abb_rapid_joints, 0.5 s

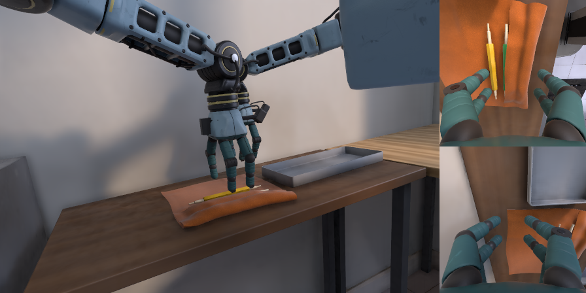R joints 89 17 -103 72 -87 77 64, 536 -62 67, 0 0 -100, -99 16 0, 37, tips 19 -27 131, 19 26 131, -19 27 131, -19 -27 131. L joints 97 30 -112 113 -91 70 -108, 395 73 64, 0 0 -100, -99 16 0, 77, tips 19 47 131, 19 -46 131, -19 -46 131, -19 46 132. Torso joints 638. Base. Camera -17 326 216, 85 -49 -18, -51 -85 -11
T_ROB_R: MoveAbsJ [88.9,17.0,-102.8,72.2,-87.1,77.1,64.0], vmax, fine, tool0;
T_ROB_R: g_MoveTo 36.9;
T_ROB_R: Set_thumb [18.5,-26.8,131.2];
T_ROB_R: Set_index [18.6,26.3,131.1];
T_ROB_R: Set_middle [-18.6,26.9,131.2];
T_ROB_R: Set_ring [-18.6,-26.8,131.1];
T_ROB_L: MoveAbsJ [97.4,30.3,-112.3,112.5,-91.4,70.3,-107.7], vmax, fine, tool0;
T_ROB_L: g_MoveTo 76.8;
T_ROB_L: Set_thumb [18.5,47.2,131.4];
T_ROB_L: Set_index [18.6,-45.8,131.4];
T_ROB_L: Set_middle [-18.6,-45.7,131.5];
T_ROB_L: Set_ring [-18.6,45.7,131.7];
Set_torso [638.0];
Set_base [0.0,0.0,0.0];

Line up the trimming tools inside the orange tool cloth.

T_ROB_R: g_MoveTo 37.1;
T_ROB_R: Set_thumb [18.5,-27.6,131.3];
T_ROB_R: Set_index [18.6,26.6,131.1];
T_ROB_R: Set_middle [-18.6,26.9,131.1];
T_ROB_R: Set_ring [-18.6,-26.9,131.0];
T_ROB_L: MoveAbsJ [96.4,29.6,-112.8,111.0,-92.2,69.6,-108.2], vmax, fine, tool0;
T_ROB_L: g_MoveTo 100.4;
T_ROB_L: Set_thumb [18.5,58.3,131.0];
T_ROB_L: Set_index [18.6,-58.3,131.0];
T_ROB_L: Set_middle [-18.6,-58.1,131.0];
T_ROB_L: Set_ring [-18.6,58.1,131.3];
Set_base [-0.1,-0.2,0.0];
